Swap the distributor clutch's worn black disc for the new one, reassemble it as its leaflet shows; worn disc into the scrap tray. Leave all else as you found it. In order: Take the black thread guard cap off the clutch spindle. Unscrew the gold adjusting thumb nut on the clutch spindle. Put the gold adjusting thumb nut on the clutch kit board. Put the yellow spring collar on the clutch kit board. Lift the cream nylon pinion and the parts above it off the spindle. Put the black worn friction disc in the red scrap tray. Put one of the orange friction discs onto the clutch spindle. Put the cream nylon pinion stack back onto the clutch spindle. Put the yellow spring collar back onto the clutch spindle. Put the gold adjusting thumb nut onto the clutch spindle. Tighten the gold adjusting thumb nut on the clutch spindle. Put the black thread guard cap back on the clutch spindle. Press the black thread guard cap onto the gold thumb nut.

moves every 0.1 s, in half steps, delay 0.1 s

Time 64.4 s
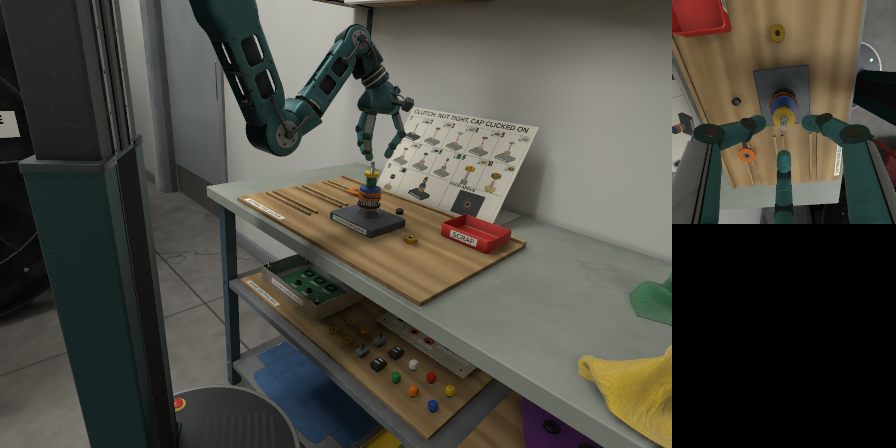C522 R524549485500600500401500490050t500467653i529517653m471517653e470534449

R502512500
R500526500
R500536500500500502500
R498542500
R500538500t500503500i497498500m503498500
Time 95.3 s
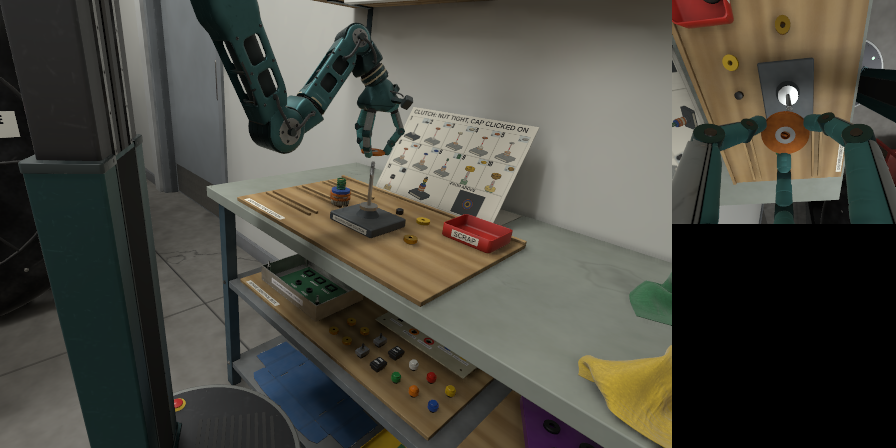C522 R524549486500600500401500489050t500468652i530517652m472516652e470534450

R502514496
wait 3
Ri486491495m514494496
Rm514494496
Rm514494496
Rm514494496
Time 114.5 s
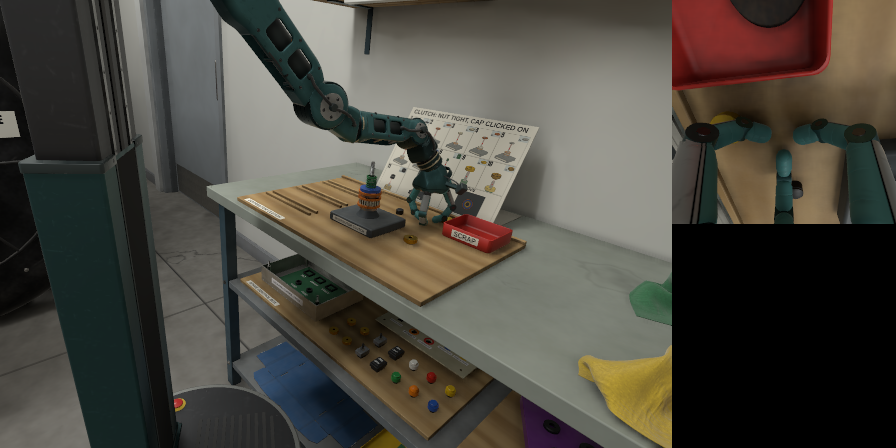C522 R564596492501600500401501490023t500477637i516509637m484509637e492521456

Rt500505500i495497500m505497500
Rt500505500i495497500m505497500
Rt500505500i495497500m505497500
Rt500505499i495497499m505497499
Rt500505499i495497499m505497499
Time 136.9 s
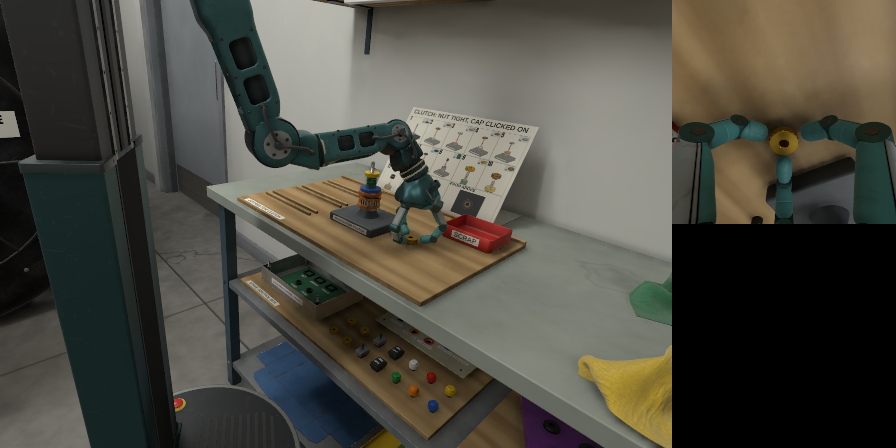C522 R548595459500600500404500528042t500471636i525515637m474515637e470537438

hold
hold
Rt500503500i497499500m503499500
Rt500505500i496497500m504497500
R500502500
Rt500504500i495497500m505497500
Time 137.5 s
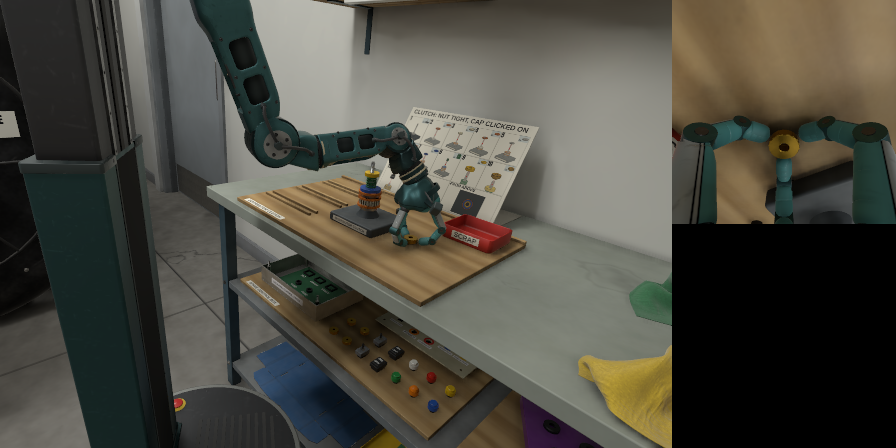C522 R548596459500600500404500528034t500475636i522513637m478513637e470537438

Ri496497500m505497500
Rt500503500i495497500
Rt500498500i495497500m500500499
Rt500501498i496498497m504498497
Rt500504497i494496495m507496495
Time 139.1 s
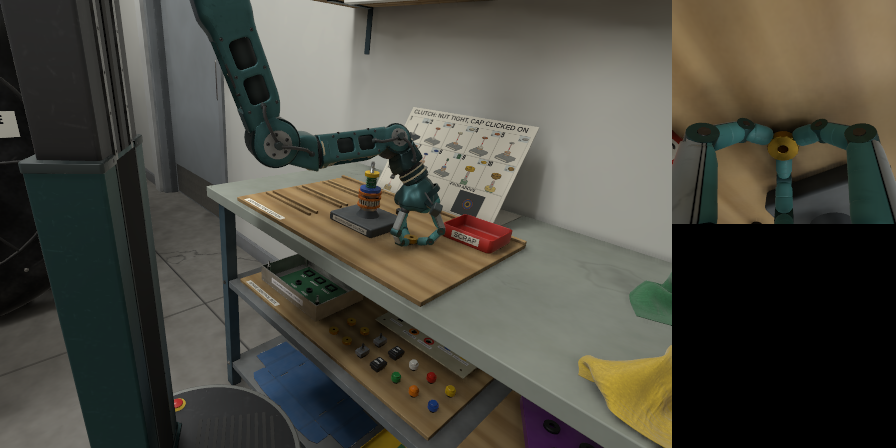C522 R548596459500600500404500528026t500478635i517510636m481511636e470537438

R500486500
R498476500
R497456504500498500500
R491436509500496500500t500504499m509496495
R488414514500494500500t500504498i493496496m510495494
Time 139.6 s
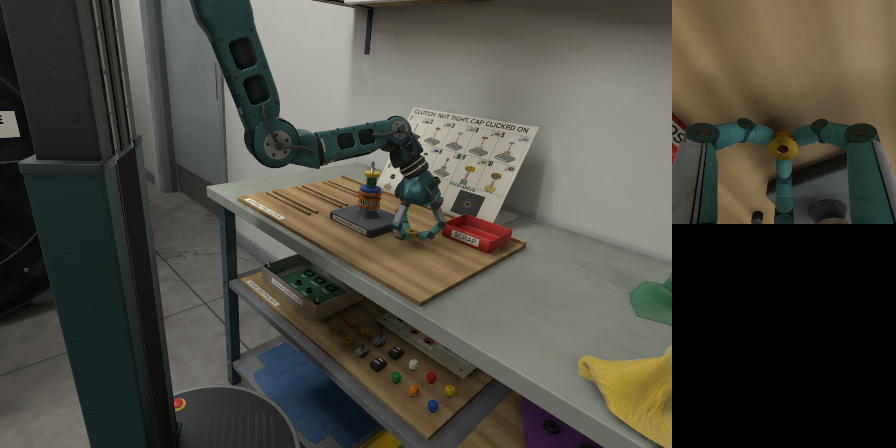C522 R547589459500600500404500527026t500478635i517510636m481511636e470537438

R484404518500492500500t500505497i492496495m511494493
R481400524500490500500i491495495m511494493
R475402529500490502500t500505497
R466410538500488502500
R457418547500482502500
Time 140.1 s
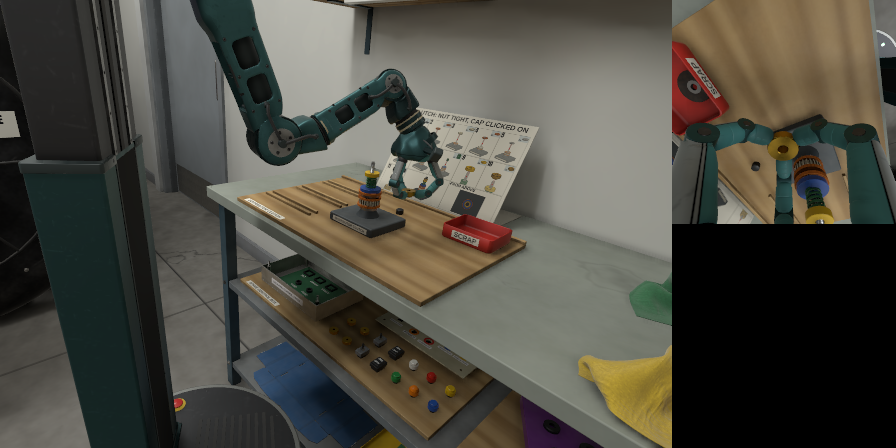C522 R542564465500600500402500520025t500478635i517510636m481511636e472536442

R449436559498476500500
R443452565500470500500
R443470563500470502500
R450484556500474502500
R465498541500482502500
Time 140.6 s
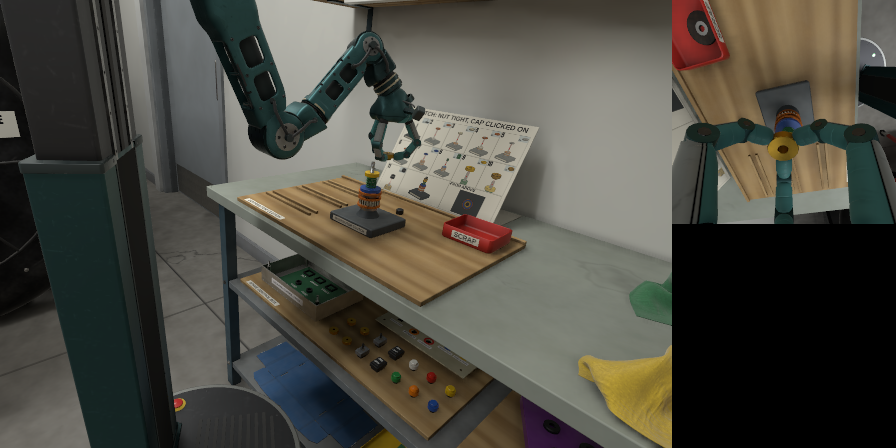C522 R528551480500600500400500496025t500478635i517510636m481511636e470535448

R479506525500490502500
R491512511
R497516504i492496496m512495493
R500514500502500500500
Rm512495493
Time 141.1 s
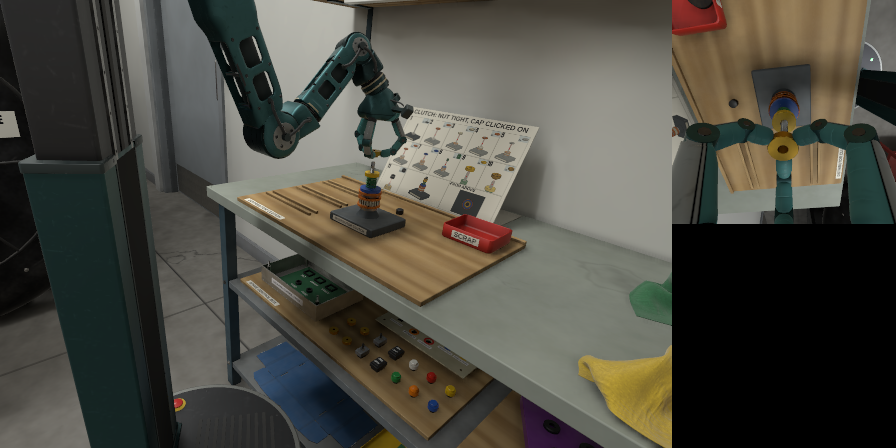C522 R524554485500600500401500490025t500478635i517510636m481511636e468536448

Rm512495492
R500498500t500505498m512495492
Rm512495493
Rm511495493
Rm511495493
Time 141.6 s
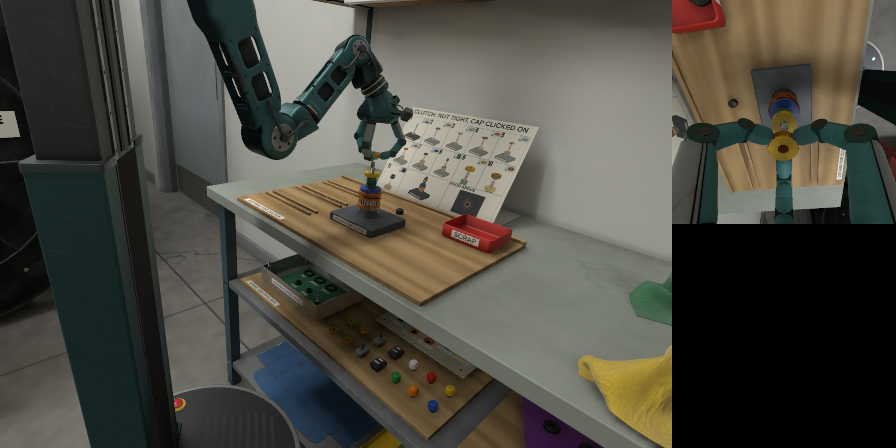C522 R524554485500600500401500490025t500478635i517510636m482511635e468536448

Rm511495493
Rm511495493
R500504498m511495493
R498508498m511495493
R498510500m512495493
R498508500m512495493
R500506500m512495493
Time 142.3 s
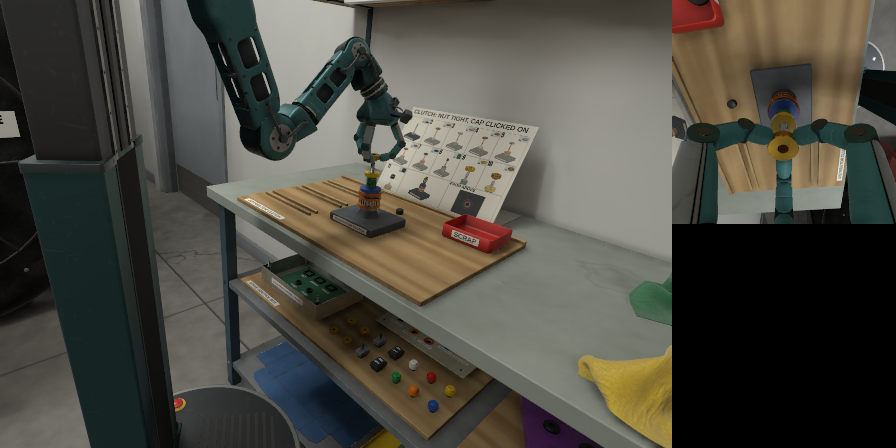C522 R524556485500600500401500490025t500478635i517510636m482511635e467536447

R500506500m512496493
R500506500m512496493
R500504500m512496493
R500502500m512496493
Rm512496493
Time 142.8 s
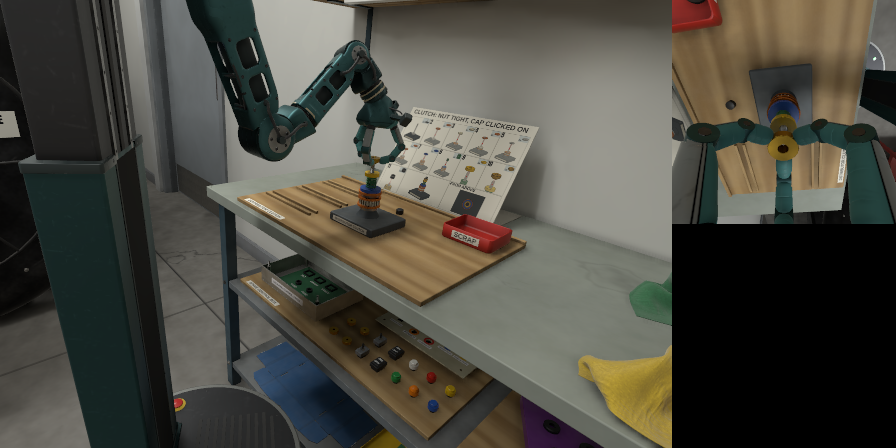C522 R524557485500600500401500490025t500478635i517510636m482511635e466536446

Rm512496493
Rm512496493
Rm512496493
R500504500m512496493
R500510500m512496493
R498516500m512496493
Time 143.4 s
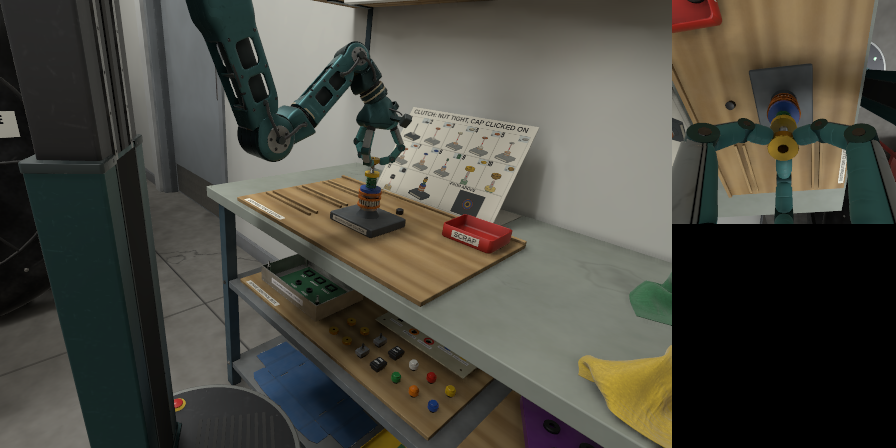C522 R524558485500600500401500490025t500478635i517510636m482511635e466537446

R498516500m512496493
R500512500m512496493
R500508500m512496493
Rm512496493
Rm512496493
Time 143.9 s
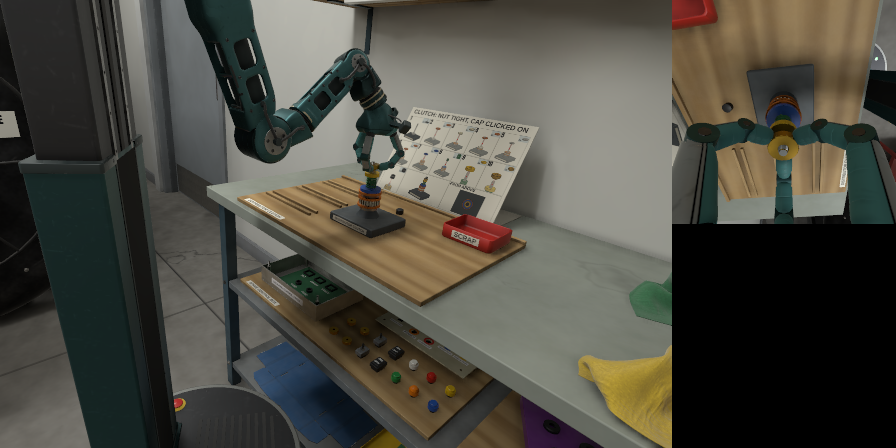C522 R524561485500600500401500490025t500478635i517510636m482511635e465537445

Rt500505497m512496493
Rm512496493
R498500500500504500500m512496493
R498500500500526500500m512496493
R498500502500552500500m512496493
R500500502500564500500m512496493
R500500502500568500500m512496493
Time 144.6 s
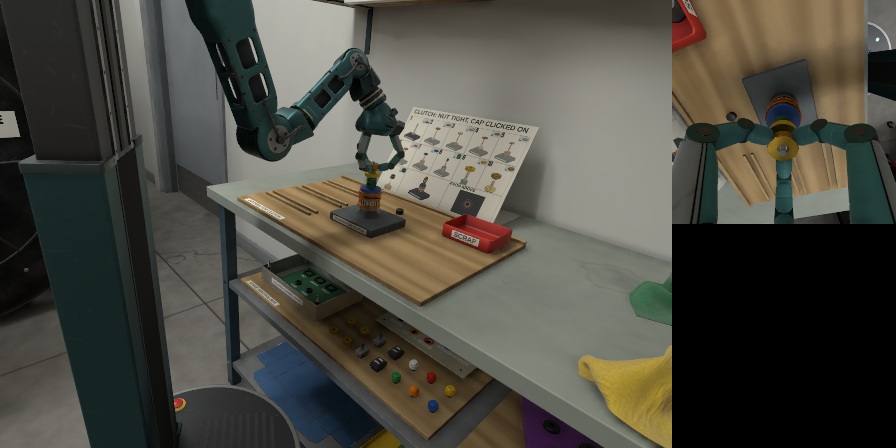C522 R524561485500600500402500520025t500478635i517510636m482511635e466536448

R500500502498568500500m512496493
R500500502498562500500m512496493
R500500500500540500500i491495495m512496493
Rm512496493
Rm512496493
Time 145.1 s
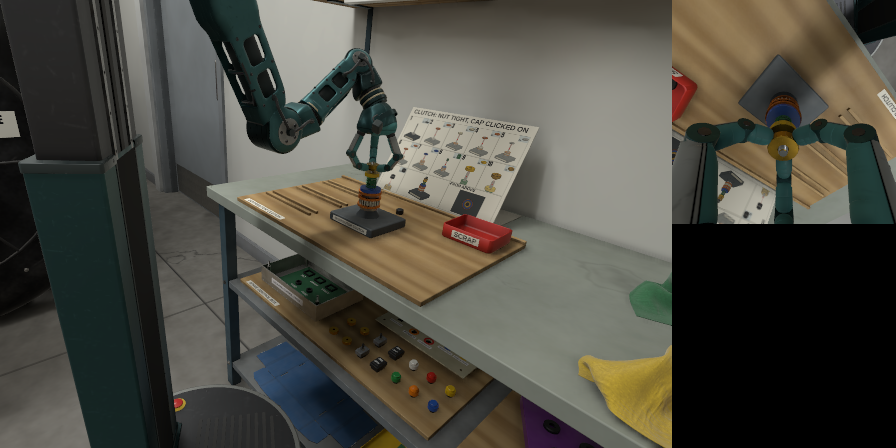C522 R524561485500600500419500558025t500478635i517510636m482511635e469534453

Rm512496493
Rt500505498m512496494
Rt500498505i498499503m505500502
Rt500480516i517510516m486510516
Rt500454519i537521519m461524519
Rt500445511i548528512m449530512
Ri536521502m461522501
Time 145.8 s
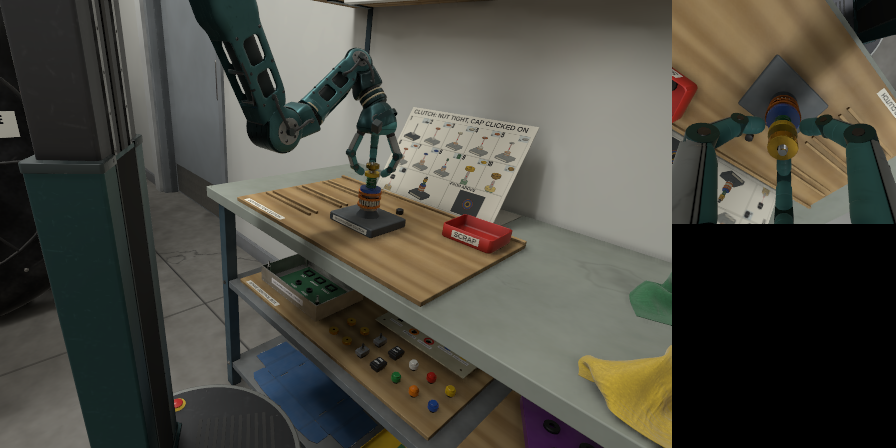C522 R524561485500600500419500558084t500446654i541524655m457525655e469534453

R500500500t500480497i520511497m480512496
Ri511506497
hold
Rt500498500
hold
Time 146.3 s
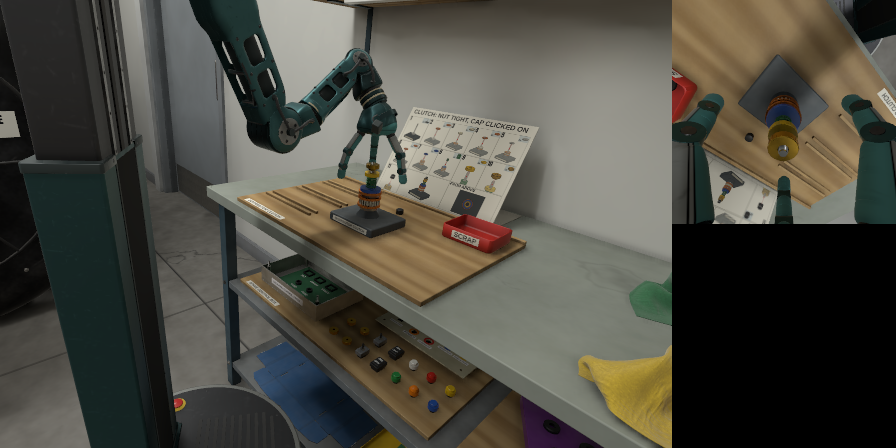C522 R524561485500600500419500558148t500416652i572542653m428542652e469534453

Rt500506500i498499500m503498500
R500500498t500513500i493496500m508496500
R499500494i490494500m511494500
R499500490t500509500i490494500m510494500
R499500490t500506500i491495500m510494500
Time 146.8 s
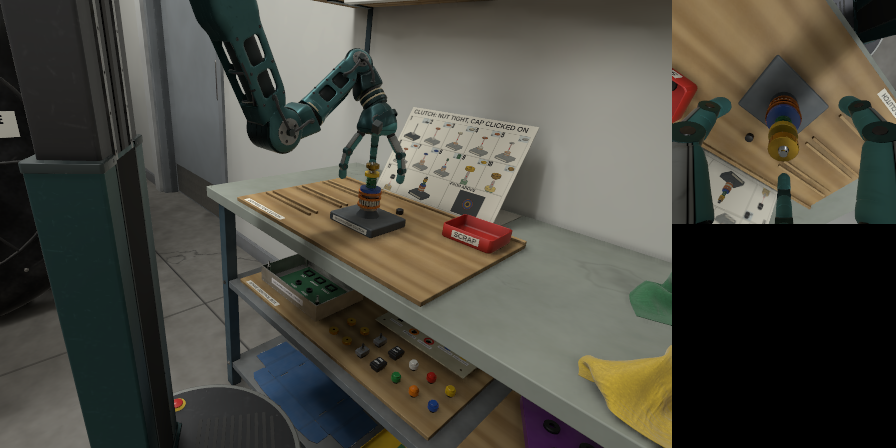C522 R524561484500600500419500558130t500427653i564537653m437536653e469534452

R501498490500498500500t500505500i491495500m510494500
R501494488500494500500t500505500i491495500m508495500
R501490488500490500500t500506500i497498500m504498500
R501488488500486500500t500507500i496498500m502499500
R503486488500484500500t500501500i494497500m506496500
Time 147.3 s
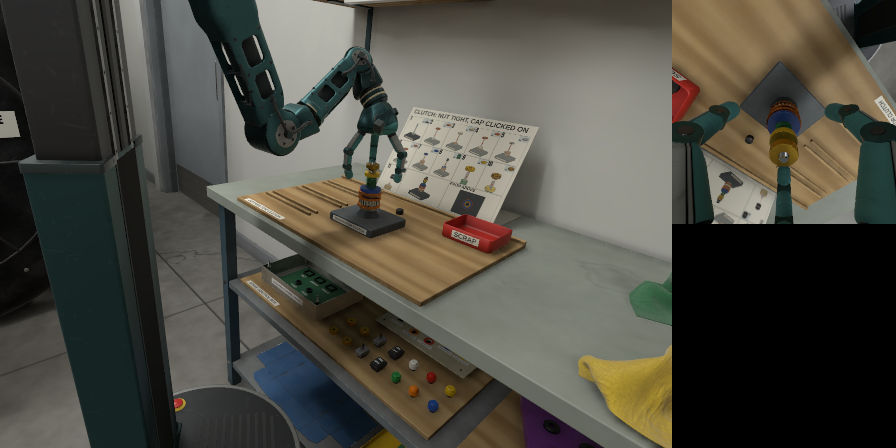C522 R524560482500600500416500554107t500436653i553531653m448530653e469535450

R504486485498484500500t500514500i476486497m524486497
R504488485500486500500t500501500i499500500m500500499
R502492486500490500500t500501499m493504500
R502496486m488507500
R503498488m495503501
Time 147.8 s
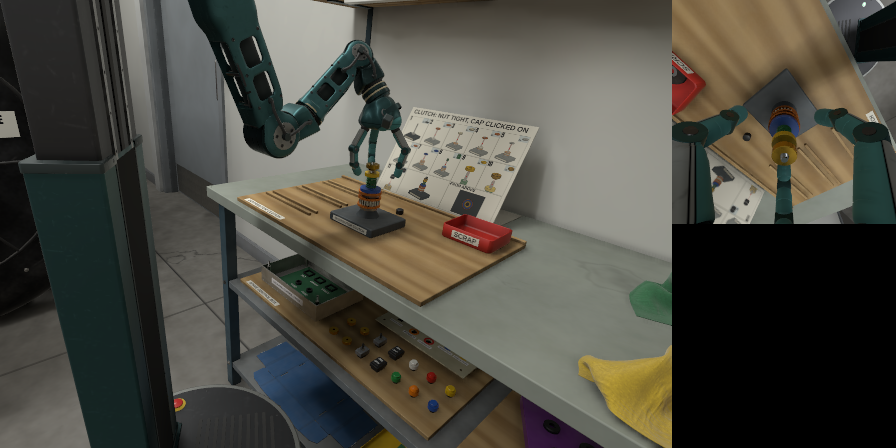C522 R525557478500600500410500543096t500442653i547527653m452528652e468535448

R501498492m499501500
hold
hold
hold
R515500494
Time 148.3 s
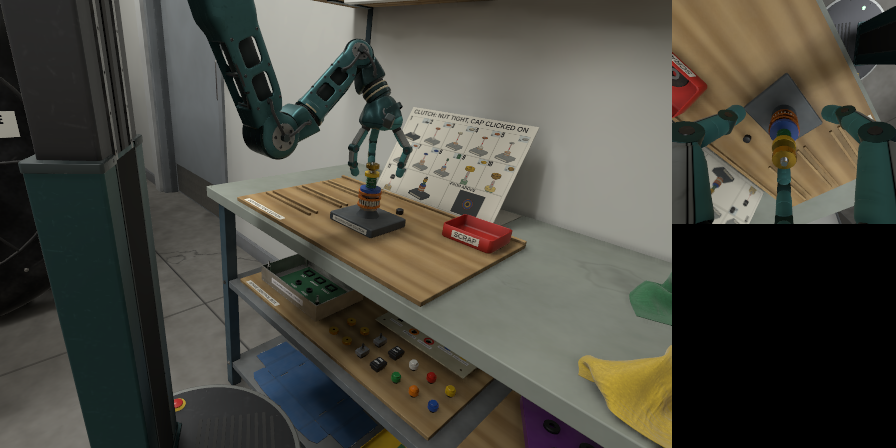C522 R525557477500600500410500543100t500442652i550529653m449529652e468535448

R528500485
R529500474
R520502467
R506502463m503498500
R491500463
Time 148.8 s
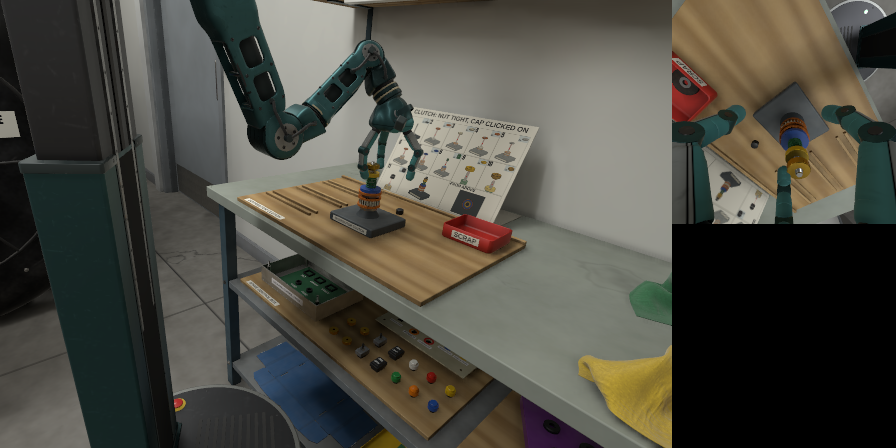C522 R531557471500600500410500544103t500442652i550529653m446531652e470535445

R476500467m505497501
R465500476m506497501
R455500491m504498501
R455502509
R465502526m497501500
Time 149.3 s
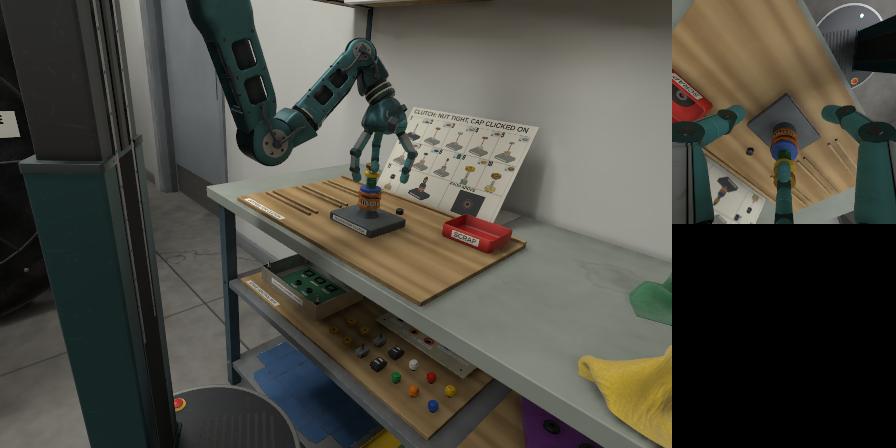C522 R523556466500600500410500544095t500442652i550529653m455526653e465538442

R478502537m495503500
R495502541m493504500
R509502541m490506500
R525502537m489507499
R536500528m490506499
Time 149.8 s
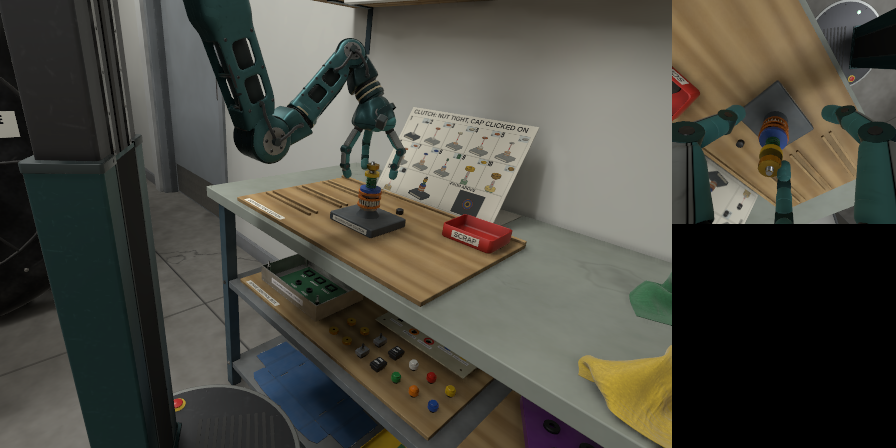C522 R522557474500600500409500542100t500441652i550529653m449529653e466537446

R541500509m495503499
R537500493m499500500
R528500479m503498500
R516500468
R504500463m503498500
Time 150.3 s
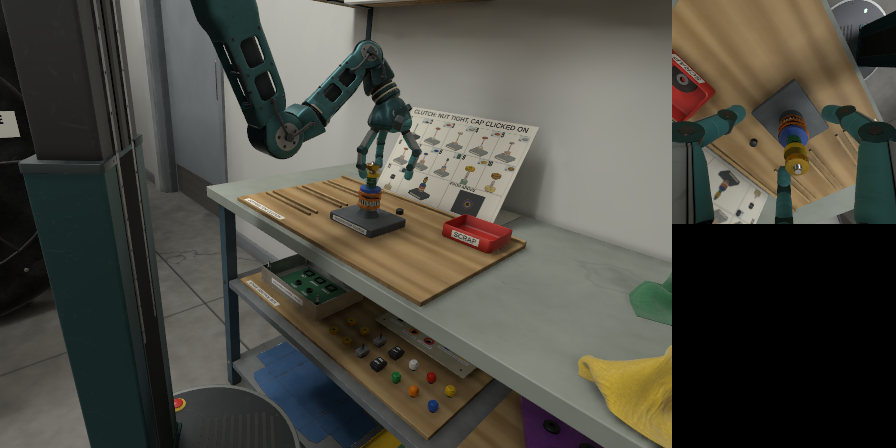C522 R530557472500600500410500543103t500442652i550529653m445532652e470535446

R491500463m505497501
R476500469m506497501
R465500476
R453502492m505497500
R455502507
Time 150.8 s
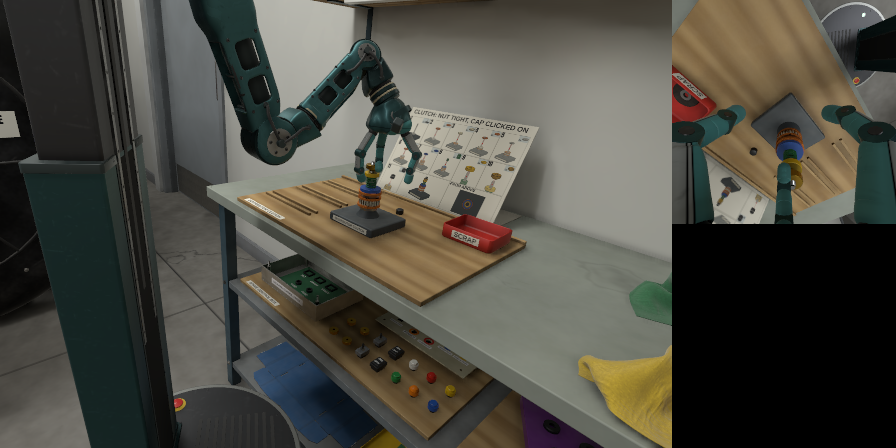C522 R526557465500600500411500545096t500442652i550529653m454527653e466537442

R465502524m497502500
R478502537m495503500
R495502543m493504500
R509502543m490506500
R524502535m488507500
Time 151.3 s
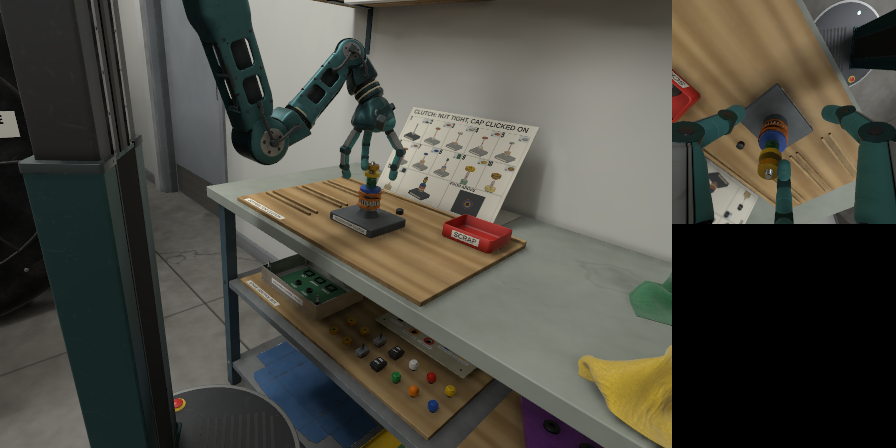C522 R520557473499600500410499543096t500441652i550529653m455526652e465537445

R538500528m490506500
R541502509m495503500
R537500493m501500500
R528498479m503498500
R516498468m504498500
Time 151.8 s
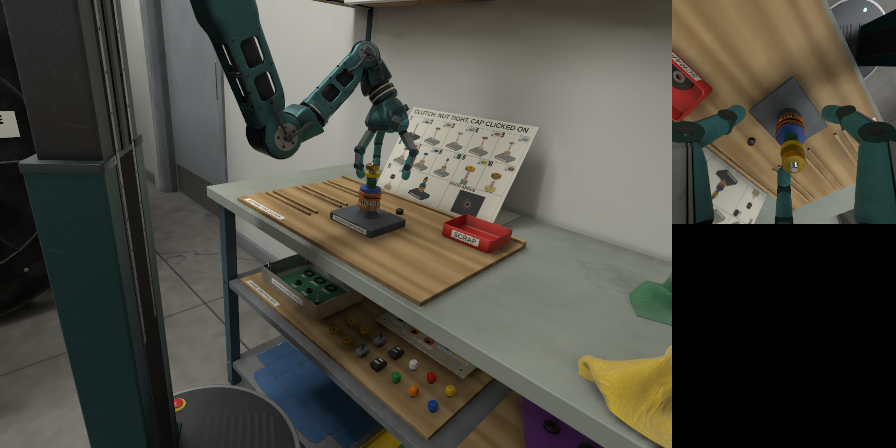C522 R530557474500600500410500543102t500442652i550529653m446531652e470535447

R502500464m503498500
R491502463m504498500
R478502468m505497500
R465500476m507496500
R452500490
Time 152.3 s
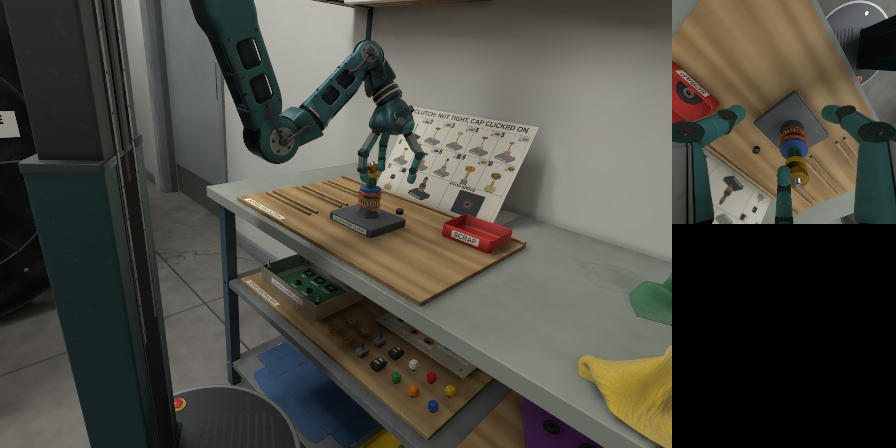C522 R528557466500600500411500545098t500442652i550529653m452528652e467537443

R453502508
R465502524
R478504537m496503501
R495504543m494504501
R507504541m490506501
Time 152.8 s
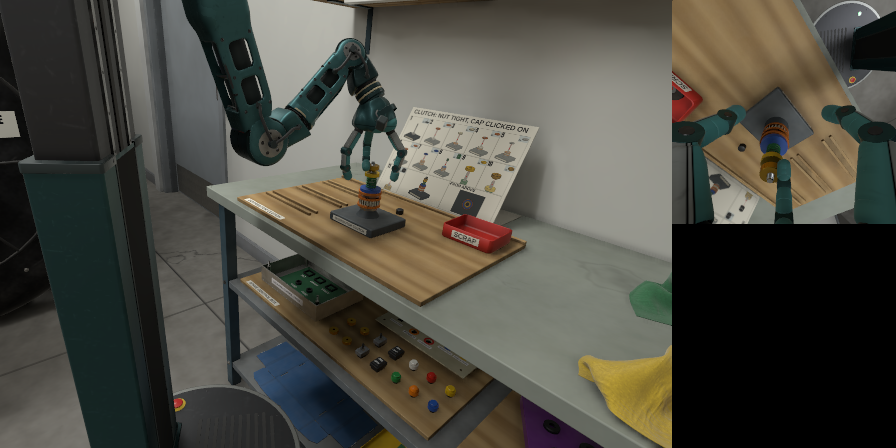C522 R520557471500600500410500543093t500441652i550529653m459524652e464537443

R522502536m487507500
R534500528m488507500
R528500517m493504499
Rm499501500
Rm503498500
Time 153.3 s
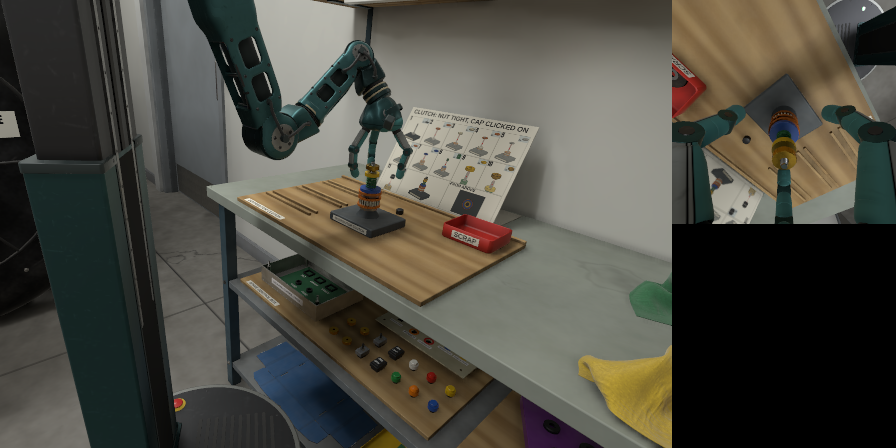C522 R526557476500600500410500543104t500442652i550529653m444532652e468536447

Rm505497500
hold
hold
R502502502
hold
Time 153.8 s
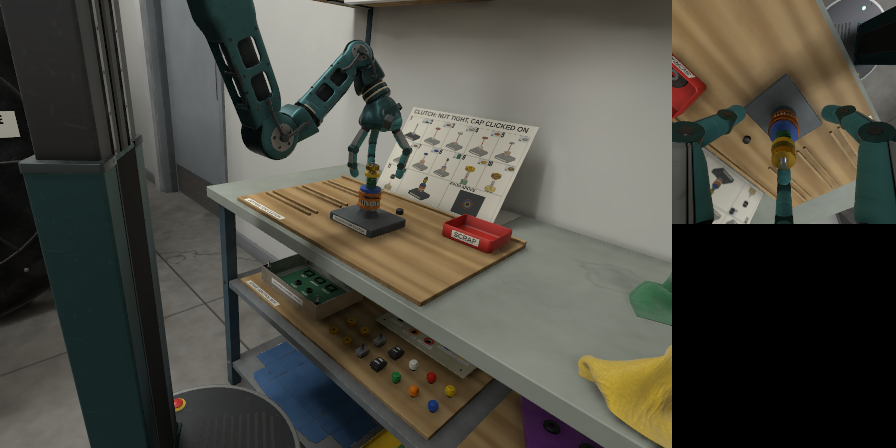C522 R525557476500600500410500543100t500442652i550529653m449529652e468536447

hold
R500500500
hold
hold
R516500496
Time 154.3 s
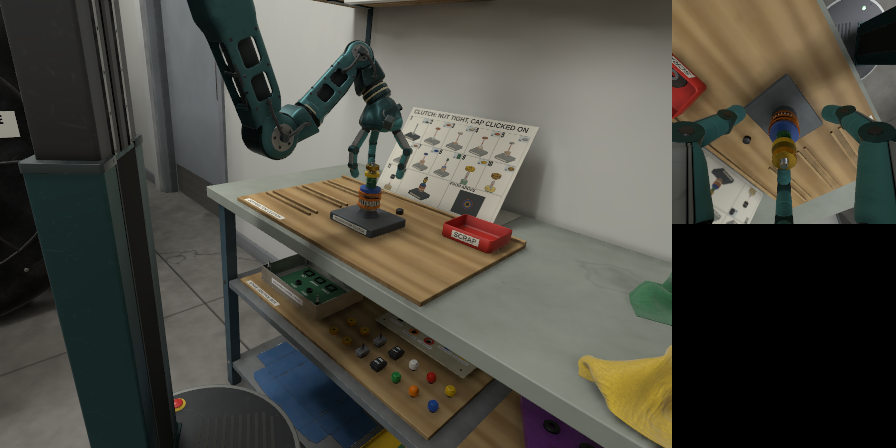C522 R525557476500600500410500543100t500442652i550529653m449529652e468536447

R527500489
R527500477
R520502467
R506502463
R491500461m504498500
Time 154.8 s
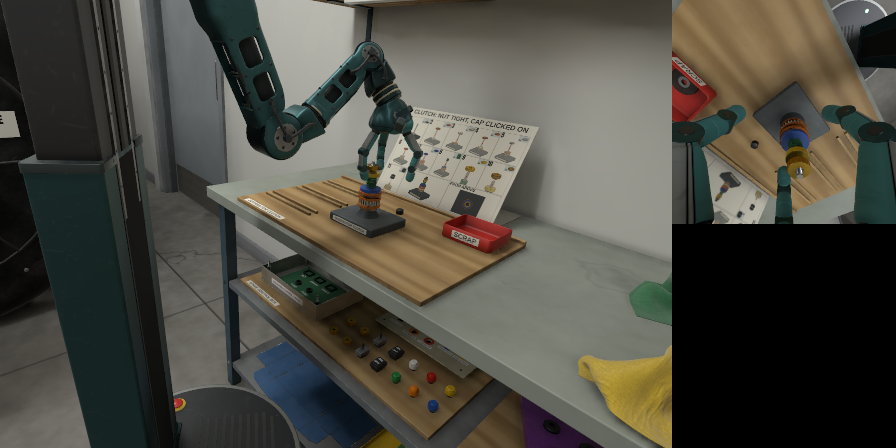C522 R531558471500600500410500544102t500442652i550529653m447531652e470536445

R478500468m504498500
R465502476m505497500
R455502491m504498500
R453502508
R463502527m496502501
